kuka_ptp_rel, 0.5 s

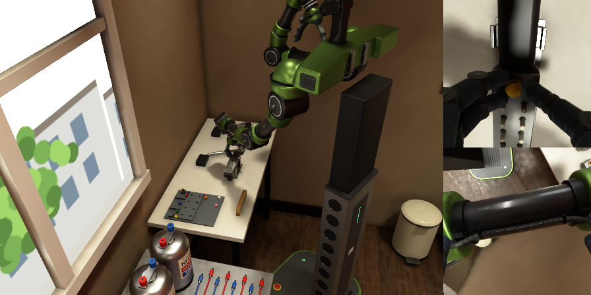R joints -5 79 126 -4 115 2, 275 -197 1626, 0 0 -100, 100 0 0, 126, tips 0 -75 146, 12 74 147, -12 74 147. L joints -18 33 50 26 -109 47, 576 23 954, 6 3 -100, -89 -45 -6, 16, tips 0 17 145, 12 -16 147, -12 -15 147. Torso joints 815. Base. Camera -663 1274 2261, 60 -56 -58, -71 -70 -5

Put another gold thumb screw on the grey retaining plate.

R: PTP_REL {A1 -0.06, A2 0.01, A3 0.00, A4 -0.03, A5 0.00, A6 0.03}
L: PTP_REL {A1 3.40, A2 -2.94, A3 9.11, A4 3.70, A5 -2.44, A6 9.34}
L: GRIP(19.2)
